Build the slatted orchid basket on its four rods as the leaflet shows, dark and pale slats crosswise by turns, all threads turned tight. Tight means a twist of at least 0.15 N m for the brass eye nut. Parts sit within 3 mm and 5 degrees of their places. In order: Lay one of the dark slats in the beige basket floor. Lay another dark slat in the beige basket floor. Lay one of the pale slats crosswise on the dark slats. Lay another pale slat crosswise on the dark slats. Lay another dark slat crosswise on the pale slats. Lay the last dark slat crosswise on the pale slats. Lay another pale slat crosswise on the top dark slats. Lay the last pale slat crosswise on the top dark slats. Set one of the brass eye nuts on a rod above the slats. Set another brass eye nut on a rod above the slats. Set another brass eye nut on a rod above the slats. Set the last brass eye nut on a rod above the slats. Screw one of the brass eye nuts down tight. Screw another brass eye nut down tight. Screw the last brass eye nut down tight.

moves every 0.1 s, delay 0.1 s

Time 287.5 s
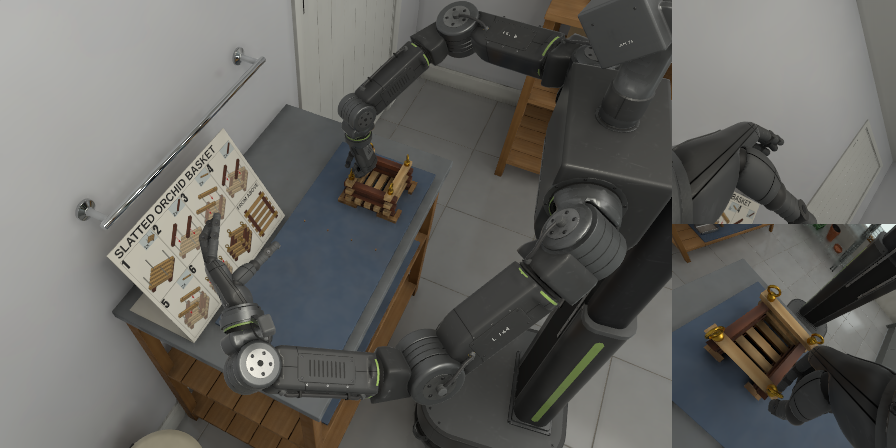C553 R512769495451585520578553465005t513527605i513552605m505536562r492534556l482533550e572686523 L467676375537484592590530469081t513510603i518411604m503411605r489410602l476412586e540719340

R499504497496563501500e500505498
R498501497495568501500e499502498
R496500498495569501500i499502501
R495500499495569501500
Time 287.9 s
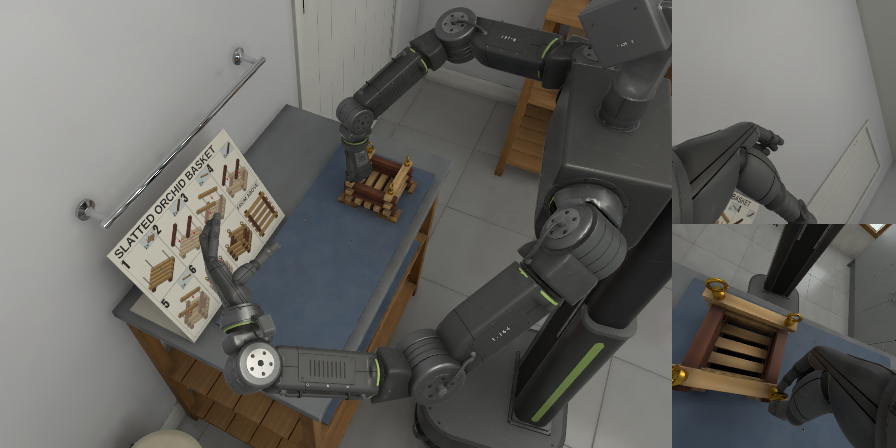C553 R512771494470586542542551425005t512526605i514551605m505536562r492534556l482533550e572689522 L467676375537484592590530469081t513510603i518411604m503411605r489410602l476412586e540719340

R496500500495569502500e500500501
R496500502495569502500e502497503
R497499503495570502500e501496503
R497499503495570502500
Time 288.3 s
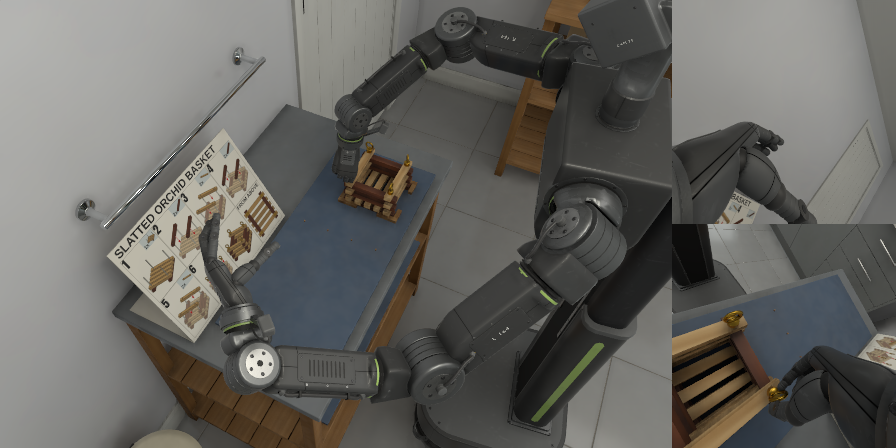C553 R511772494506588547474547415007t512525605i513554606m505536562r492534556l482533550e572689523 L466676375537484592590530469081t513510603i518411604m503411605r489410602l476412586e540719340

R498499504495570501500
R499499504495569501500t502502499e502496503
R500499505495569501500
R501499505495569502500i500498499
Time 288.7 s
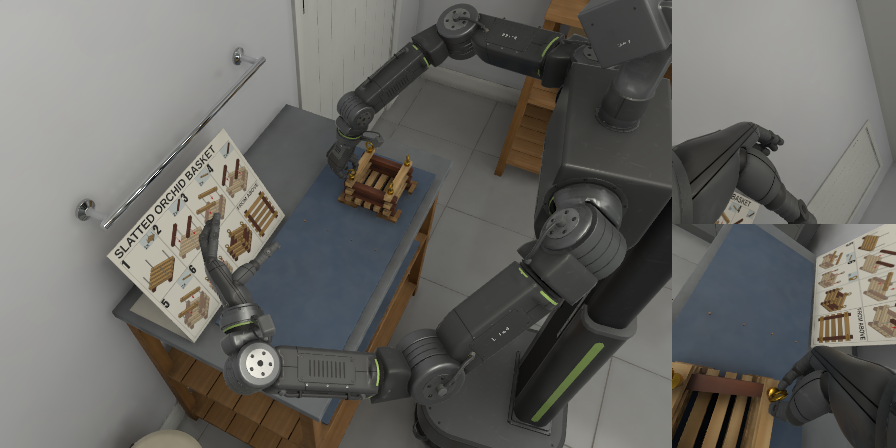C553 R511772495536590524420543458007t512525605i513554606m505536562r492534556l482533550e573687524 L467676375537484592590530469081t513510603i518411604m503411605r489410602l476412586e540719340

R501499505495570502500
R502499505496570502500t503502500i500497499e503499503
R503499504496570501500e501499501
R504499504496567501500
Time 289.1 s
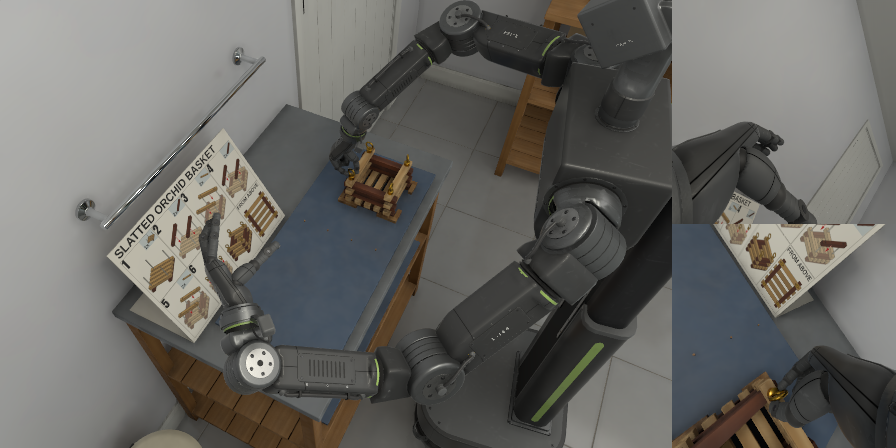C553 R511772495539591487413541526007t512526604i513554605m505536562r492534556l482533550e575687526 L467676375537484592590530469081t513510603i518411604m503411605r489410602l476412586e540719340

R504499503496560501500i500497500
R503499502497547501500i500496500
R502499501498529501500t502502500
Ri500496499
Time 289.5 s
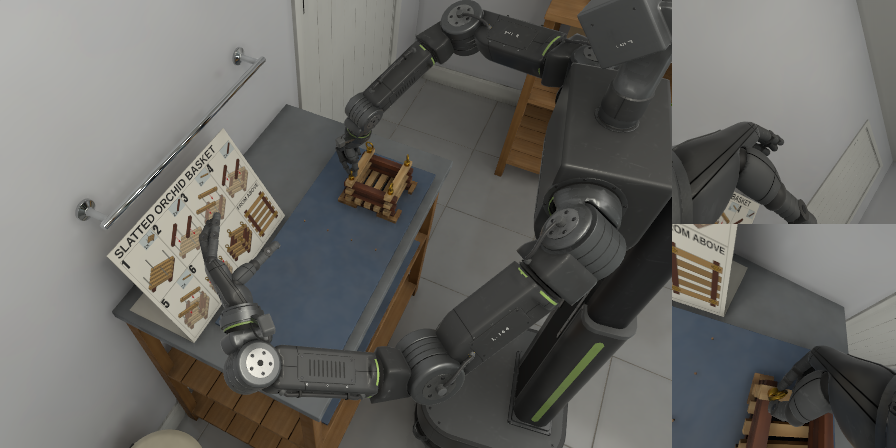C553 R511771495519590462449543575006t513526604i513553606m505536562r492534556l482533550e576687527 L467676375537484592590530469081t513510603i518411604m503411605r489410602l476412586e540719340

Rt502503500
hold
hold
Ri500499499
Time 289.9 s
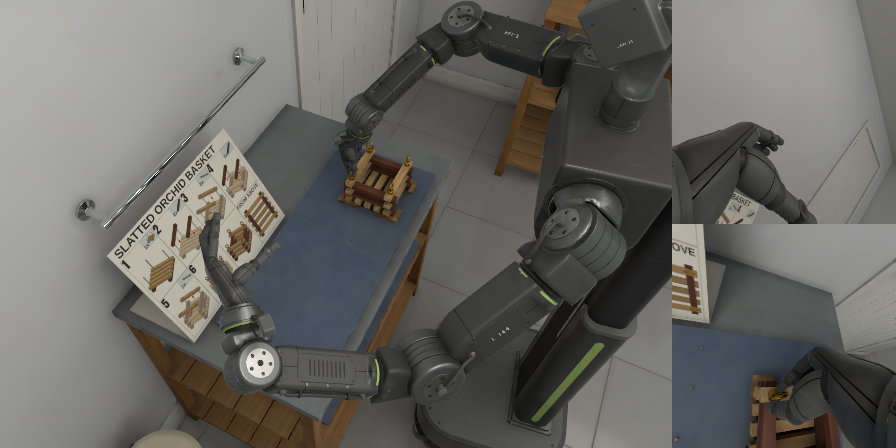C553 R511771495514590459458543580005t513526605i513551605m505536562r492534556l482533550e576688527 L467676375537484592590530469081t513510603i518411604m503411605r489410602l476412586e540719340

hold
R501494500500497500500i500500499e498495499
R501485500501492499500t501502499e498489500
R500479500502477499500i499501500e500486502
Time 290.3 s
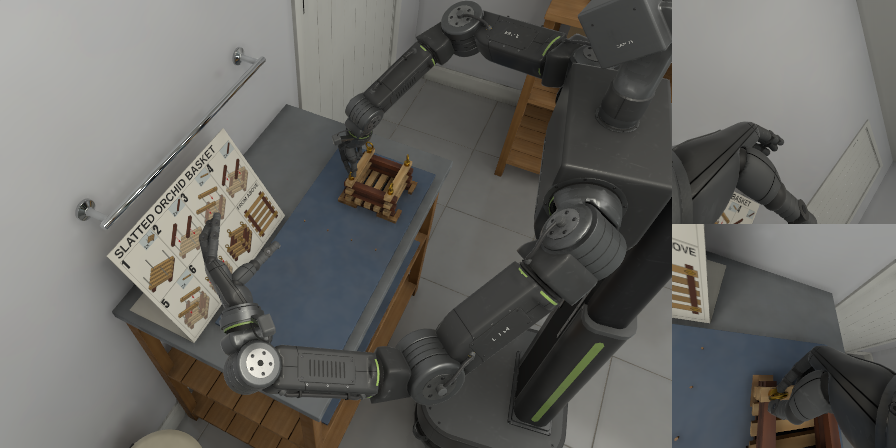C553 R511771495515590459457543579004t513527605i513550605m505536562r492534556l482533550e576687527 L467676375537484592590530469081t513510603i518411604m503411605r489410602l476412586e540719340

R499480499503458499500e499488501
R499486497503442499500t499499500e499492500
R499492496504434499500i500501501e499496499
R499496495504431500500t499498501e498499498
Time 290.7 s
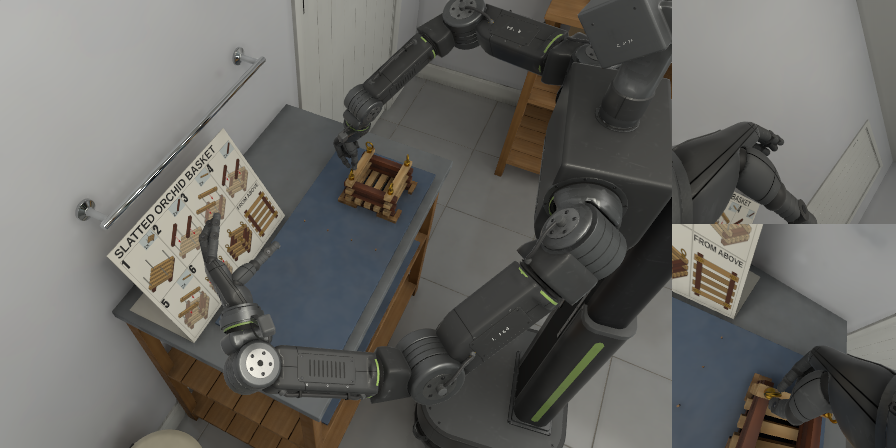C553 R511765495530591471430542558003t514528604i513551605m505536562r492534556l482533550e576683527 L467676375537484592590530469081t513510603i518411604m503411605r489410602l476412586e540719340

R500498495505430500500e496501496
R501499495505429500500e495502495
R502500496505429499500e496505495
R503500496504429499500e496507495
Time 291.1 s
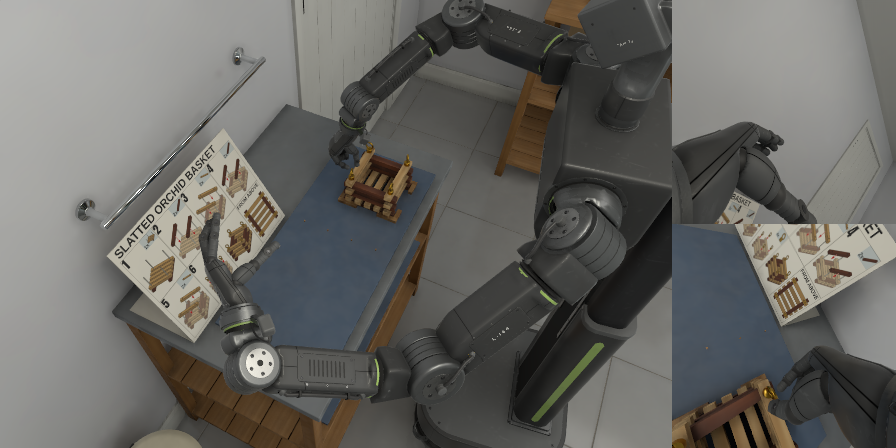C553 R511764494541591505409541493005t513526605i513552605m505536562r492534556l482533550e575683527 L466676375537484592590530469081t513510603i518411604m503411605r489410602l476412586e540719340

R504500497504429499500e496507495
R505500497504429499500e495505494
R506500498505429499500e495504494
R506500498505429500500e496504495
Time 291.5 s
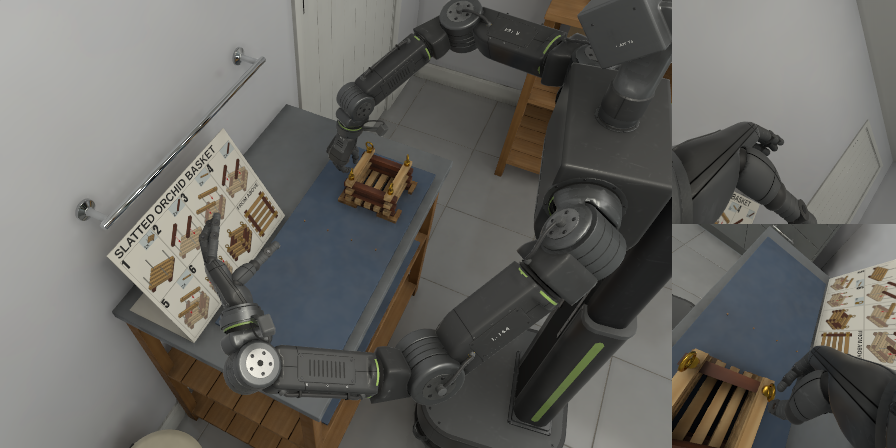C553 R511765494519589541450545426005t513526605i513552605m505536562r492534556l482533550e573684525 L467676375537484592590530469081t513510603i518411604m503411605r489410602l476412586e540719340

R506500500505430500500e495504495
R506500500504430499500e497503496
R506500502505430499500e496502496
R506500502505429499500e497501497
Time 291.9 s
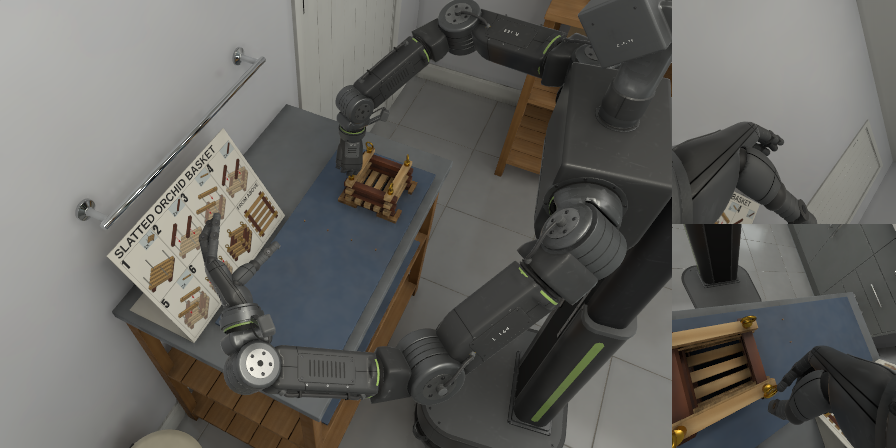C553 R512765494487587548509549413005t513526605i513552605m505536562r492534556l482533550e573685524 L467676375537484592590530469081t513510603i518411604m503411605r489410602l476412586e540719340

R505500503505429499500e498499498
R504500503504437499500
R503502503503450499500
R503508503503467499500
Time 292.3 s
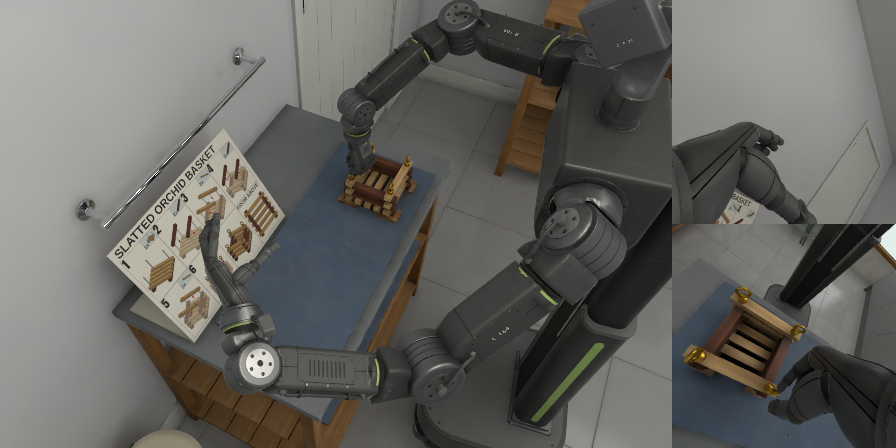C553 R512765494454585525572553455005t513526605i513552605m505536562r492534556l482533550e573685524 L467676375537484592590530469081t513510603i518411604m503411605r489410602l476412586e540719340

R502518502502482500500
R501521500500505500500
R500516498498533500500e496511493
R499508497496556501500e498507496
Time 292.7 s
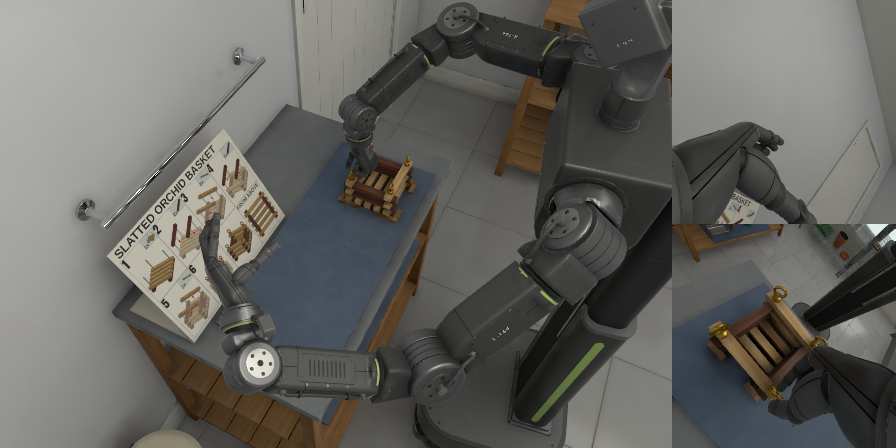C553 R512769495450585517580553470005t513526605i513552605m505536562r492534556l482533550e572687523 L467676375537484592590530469081t513510603i518411604m503411605r489410602l476412586e540719340

R498503497495568501500e498504497
R497500497495572501500
R496500498495573501500
R496500499495574501500t500501499i499501500
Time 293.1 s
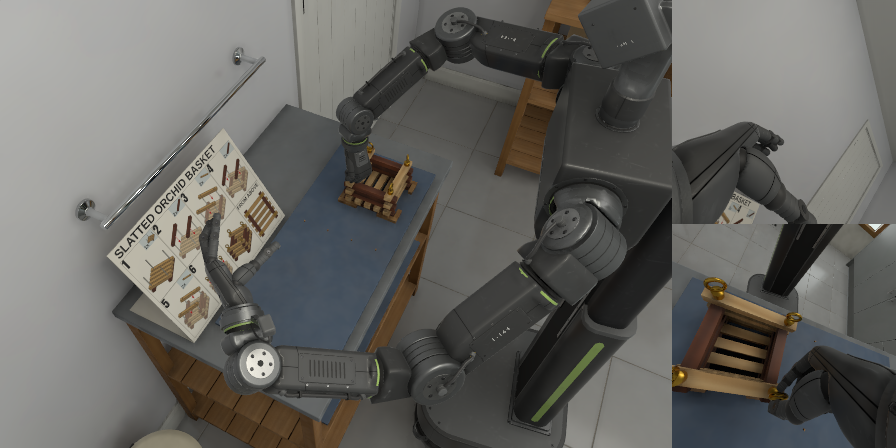C553 R512771494471586542541551424006t512526605i513552605m505536562r492534556l482533550e572689522 L467676375537484592590530469081t513510603i518411604m503411605r489410602l476412586e540719340

R496500500495574502500t501501499e503499503
R496499502495574502500e502496503
R496499503495573502500e502495503
R497499504494573502500t502502500e503496504
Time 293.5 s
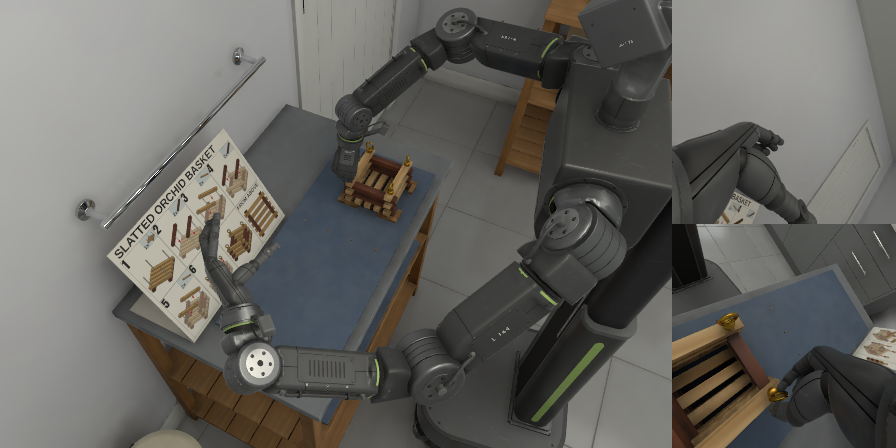C553 R511772494514589544460546421007t511525604i513553605m505536562r492534556l482533550e573689523 L467676375537484592590530469081t513510603i518411604m503411605r489410602l476412586e540719340

R498499504495573502500e503496504
R499499505495574501500e503496504
R500499505495574501500e502497503
R501499505495569501500t502502499
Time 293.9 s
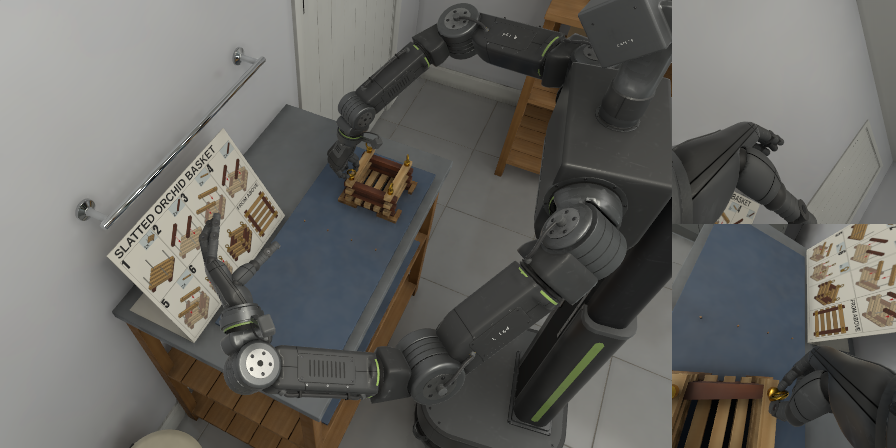C553 R511772495538591520416542466006t512526605i513553606m505536562r492534556l482533550e574687524 L467676375537484592590530469081t513510603i518411604m503411605r489410602l476412586e540719340

R501499505496561502500i500499499
R501494503497543500500i500498499
R501484501498519498500t502501500
R499478499500488495500
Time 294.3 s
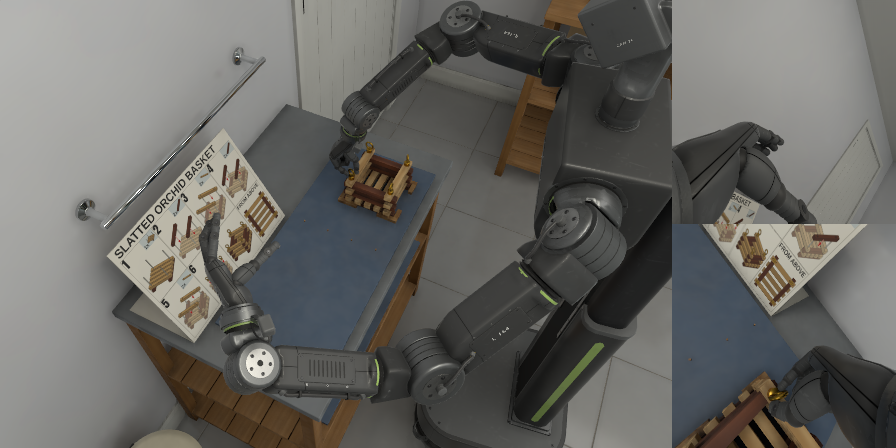C553 R511771495539591485414542531006t512526604i513554605m505536562r492534556l482533550e575687526 L467676375537484592590530469081t513510603i518411604m503411605r489410602l476412586e540719340

R499478497502459493500i500498500e492490493
R500484495504439492500t499500500e486494487
R501490493505429492500t499499500e484499484
R502495493507426492500i500501500e485501483
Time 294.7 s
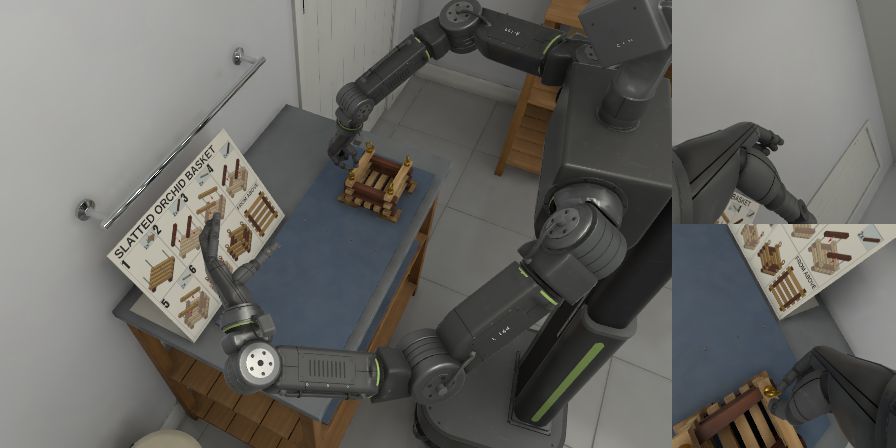C553 R511764495548588507413548493004t514527604i513552605m505536562r492534556l482533550e572684523 L467676375537484592590530469081t513510603i518411604m503411605r489410602l476412586e540719340

R504497493508425493500i500501500e486501484
R506498493509425494500e489499487
R507498495510425495500e491497490
R509499496512425496500e496494495
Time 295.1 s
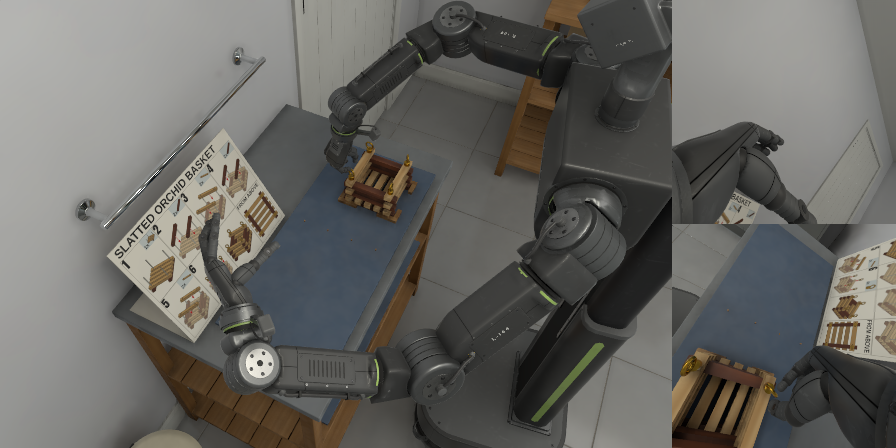C553 R511763494533582546443556440005t513526604i513552605m505536562r492534556l482533550e569684520 L466676375537484592590530469081t513510603i518411604m503411605r489410602l476412586e540719340

R510499498512426498500e499491500
R511499500513426500500
R511499502513426502500
R511499504513426504500
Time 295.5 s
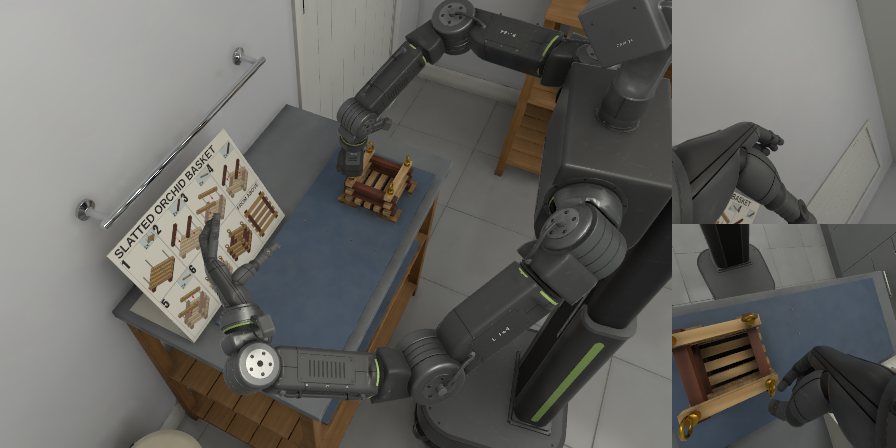C553 R512763493484574566506567426006t513526604i513552605m505536562r492534556l482533550e569681520 L467676375537484592590530469081t513510603i518411604m503411605r489410602l476412586e540719340

R511499506513426506500e518487520
R510499508513426508500e523488523
R508499510513425509500e530494528
R507500509511433509500e533504528 Le498499501
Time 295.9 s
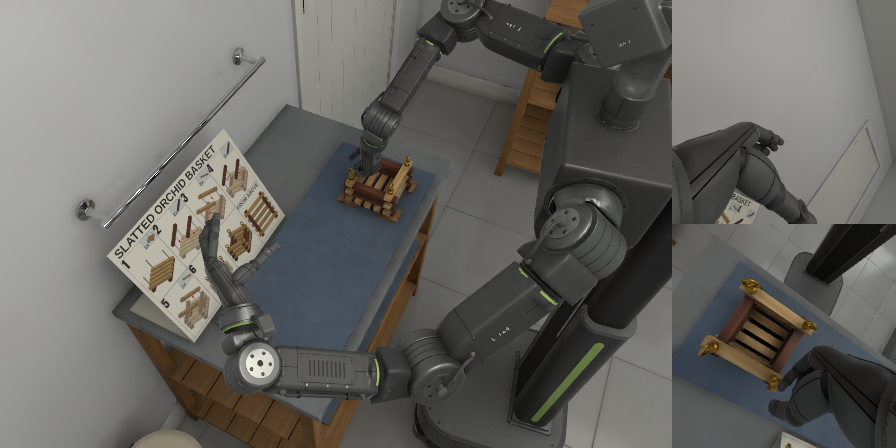C553 R514762494427561532554580472006t513526604i513552605m505536562r492534556l482533550e577676529 L467676375537484592590530469081t513510603i518411604m503411605r489410602l476412586e540719340

R505502508509447509500e532511524 Le499499501
R504509506506465508500e520514514
R502518503503481505500e510517506
R502521501e500515499
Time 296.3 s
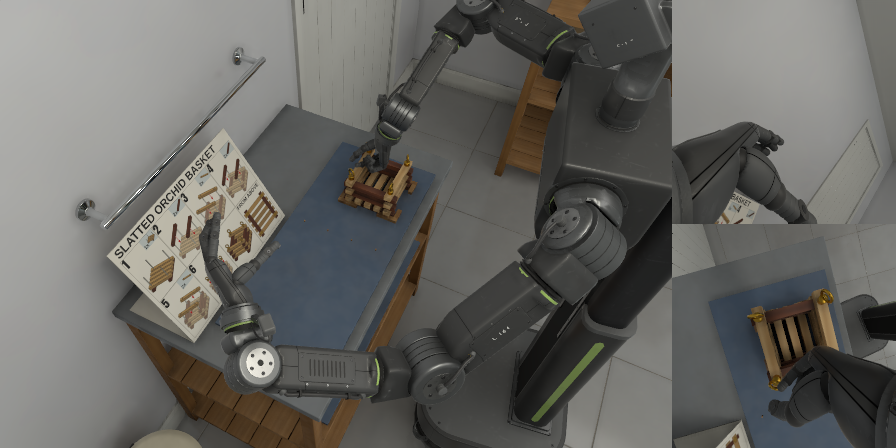C553 R514763495415552493552585509006t513526604i513552605m505536562r492534556l482533550e585679535 L467676375537484592590530469081t513510603i518411604m503411605r489410602l476412586e540719340

R501516500
hold
hold
hold
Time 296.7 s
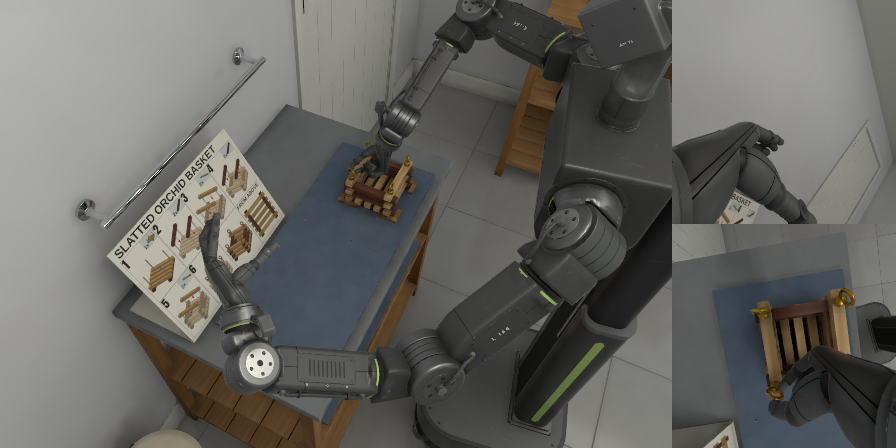C553 R514769495415551487549586514006t513526604i513552605m505536562r492534556l482533550e585683535 L466676375537484592590530469081t513510603i518411604m503411605r489410602l476412586e540719340

hold
hold
R498498501502492501500
R495498501504485501500e502503501
R492498500503485501500
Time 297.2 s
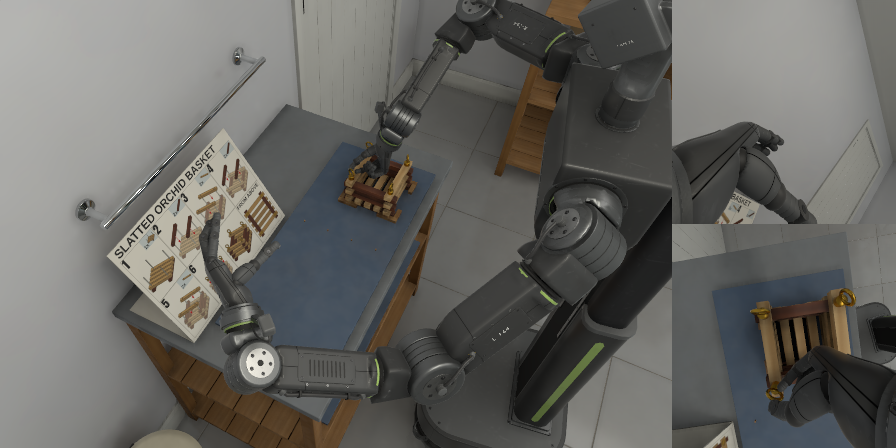C553 R514769495415551486549586515006t513526604i513552605m505536562r492534556l482533550e585683535 L467676375537484592590530469081t513510603i518411604m503411605r489410602l476412586e540719340

R491500498
R489501496
R489502495500501501500
R491502496498511500500
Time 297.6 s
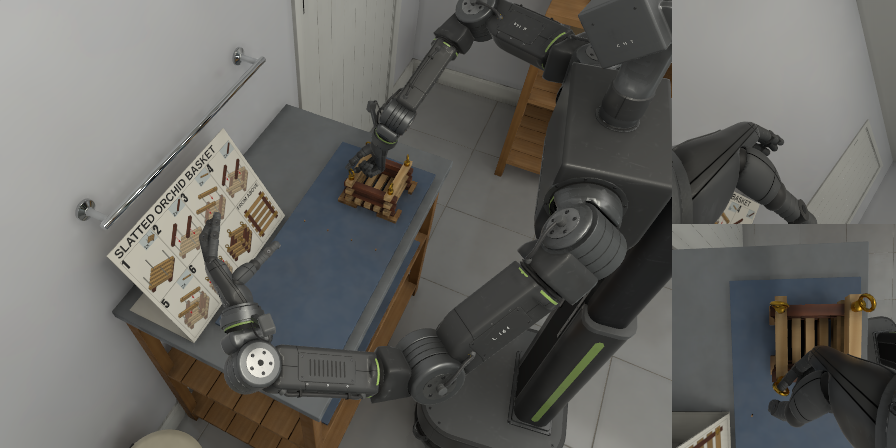C553 R511769495417551476546586523006t513526604i513552605m505536562r492534556l482533550e584684534 L467676375537484592590530469081t513510603i518411604m503411605r489410602l476412586e540719340

R495502498496523500500
R498501501494536499500
R499500502493545499500
R500500502493550499500
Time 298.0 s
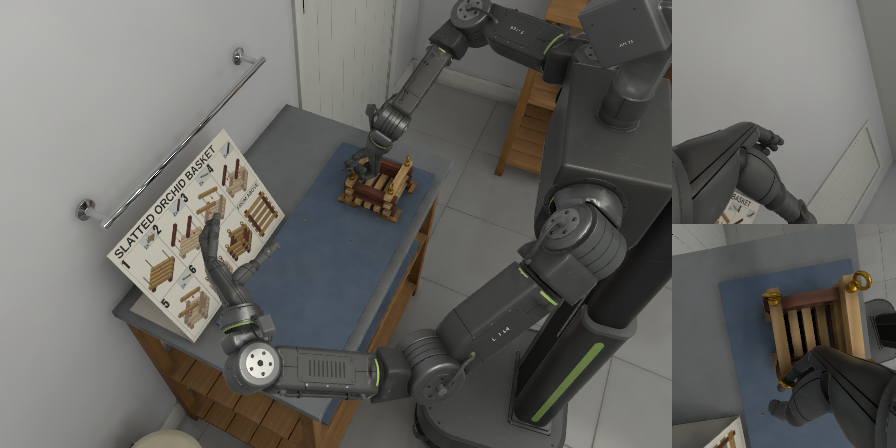C553 R508769494414550492550586510005t513526604i513552605m505536562r492534556l482533550e582686532 L467676375537484592590530469081t513510603i518411604m503411605r489410602l476412586e540719340

R500500503492552499500
R501500502493552499500
R501500503493553499500i499503501e482508481
R502500502494553499500
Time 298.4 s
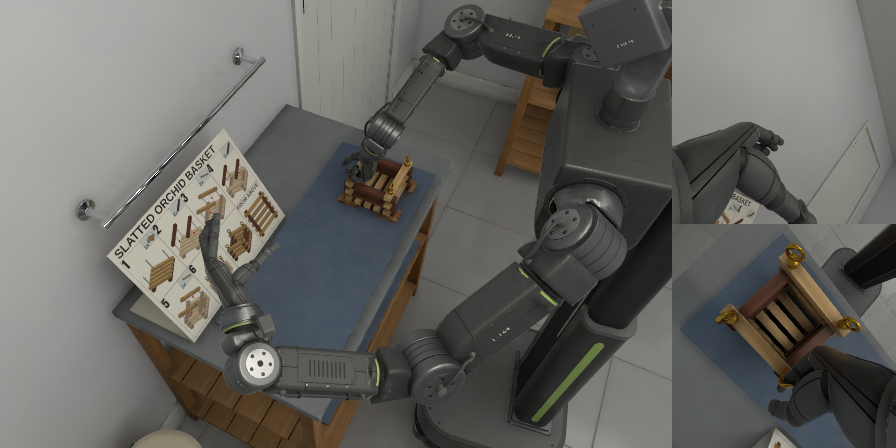C553 R508769496424553536547585474005t513526604i513551605m505536562r492534556l482533550e578691528 L467676375537484592590530469081t513510603i518411604m503411605r489410602l476412586e540719340

R502500502494553499500
R502500502494553499500e481506478
R502500501495553499500i499503501e478494476
R503500501495553499500i499504501e477486476
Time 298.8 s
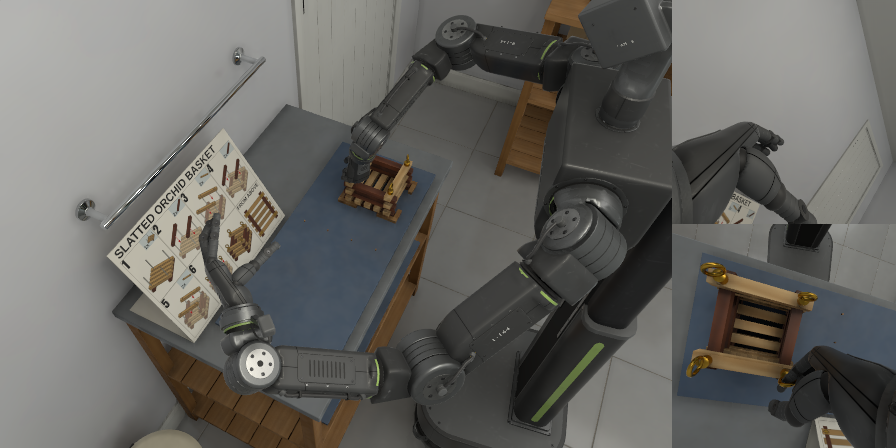C553 R510770498464559572519581444005t513526604i513551605m505536562r492534556l482533550e570693519 L467676375537484592590530469081t513510603i518411604m503411605r489410602l476412586e540719340

R503500501496553500500e478486476
R503500501496553501500e484491480
R503500501496553501500i499505501e488495483
R503499500496553502500e489497485
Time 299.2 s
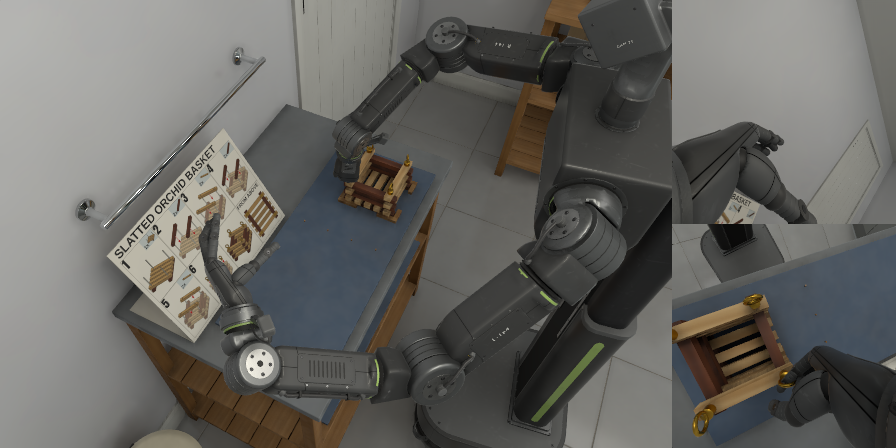C553 R512770499511562577482578440005t513526604i513551605m505536562r492534556l482533550e565689513 L466676375537484592590530469081t513510603i518411604m503411605r489410602l476412586e540719340

R502499500496554502500i499506501
R502500500497554501500e495501490
R502500500496553501500
R502500499496553501500i499506500e500502498
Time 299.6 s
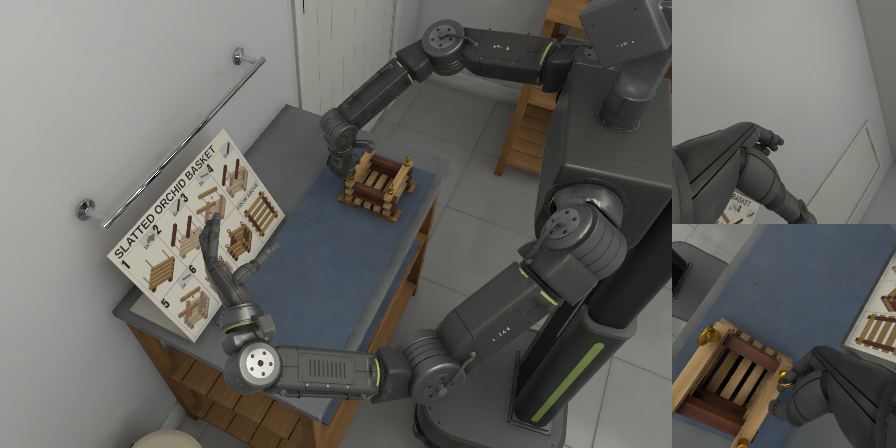C553 R514770498552566554449575458005t513526604i513551605m505536562r492534556l482533550e563689510 L467676375537484592590530469081t513510603i518411604m503411605r489410602l476412586e540719340

R502500499496553502500
R501500499496554502500
R501500499496553501500i499506501
R500500500497548501500e507503510
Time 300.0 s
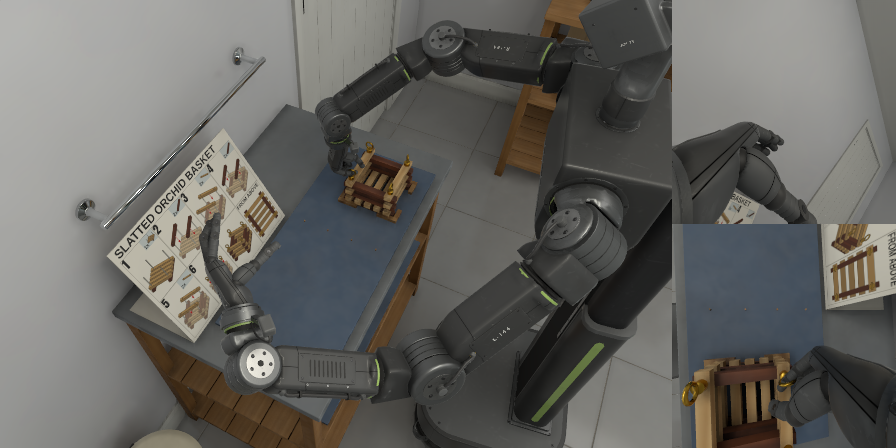C553 R515770496571568518433573487005t513526604i513552605m505536562r492534556l482533550e564690511 L467676375537484592590530469081t513510603i518411604m503411605r489410602l476412586e540719340

R500500500497541501500
R500500500498527501500
R500500501499512500500
R500500502500492499500
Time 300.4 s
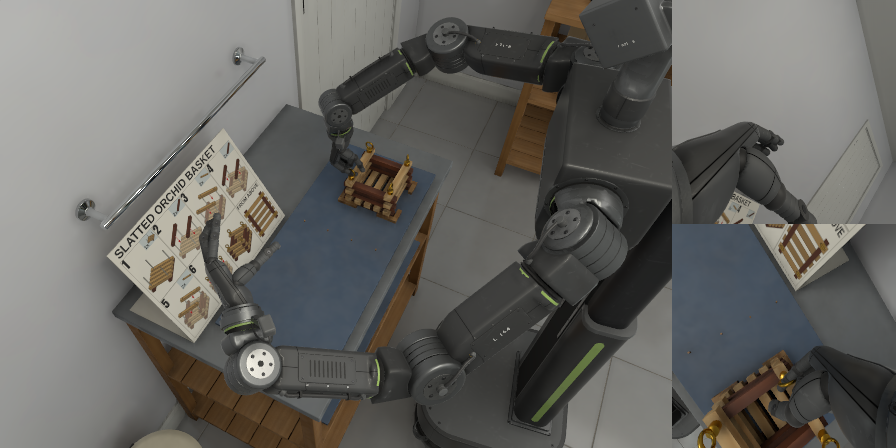C553 R515770494571568482434573517006t513526604i513552605m505536562r492534556l482533550e566690515 L467676375537484592590530469081t513510603i518411604m503411605r489410602l476412586e540719340

R499500502501473497500
R499500502502455493500e481502468
R498500502503445489500
R497499502504444487500
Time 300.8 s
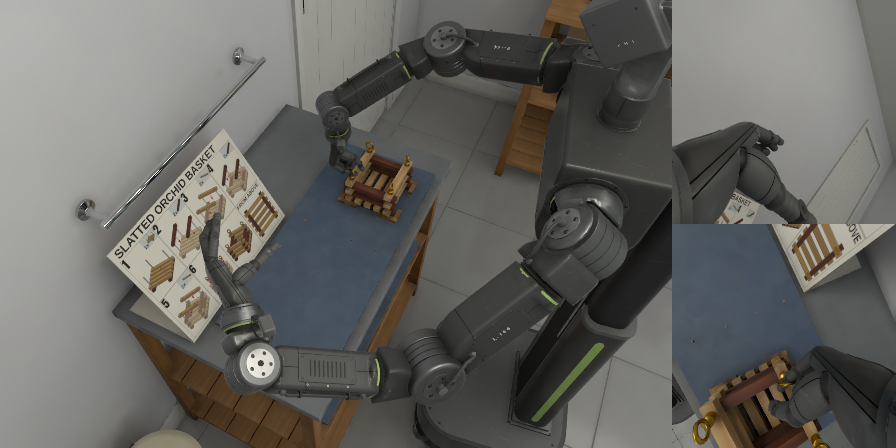C553 R515770495575566498434575504005t513526604i513551605m505536562r492534556l482533550e564691511 L467676375537484592590530469081t513510603i518411604m503411605r489410602l476412586e540719340

R497499501504451488500
R499499501503466491500i498506501e489505472
R501500501502480495500
hold
